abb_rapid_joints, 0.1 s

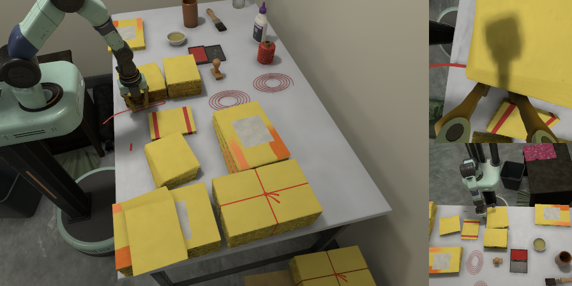R joints -16 43 122 0 15 -83, 300 70 16, 0 0 -100, 99 15 0, 24. Torso joints 627. Camera 404 -657 717, 13 58 -80, 97 -23 0
MoveAbsJ [-16.2,42.8,122.4,0.3,15.0,-82.8], vmax, fine, tool0;
g_MoveTo 24.4;
Set_torso [627.0];

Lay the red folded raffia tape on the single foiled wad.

MoveAbsJ [-16.1,43.6,122.0,0.3,14.4,-82.8], vmax, fine, tool0;
g_MoveTo 14.3;
